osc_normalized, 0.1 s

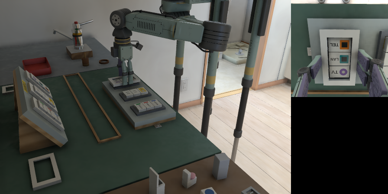R 509 70 63, 0 0 -100, 0 100 0, 69. Base. Camera 891 1087 540, -38 -80 -47, -90 43 0

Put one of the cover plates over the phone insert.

[0.001, -0.001, -0.010, 0.000, 0.000, 0.000, 0.05, 0.000, 0.000, 0.000]
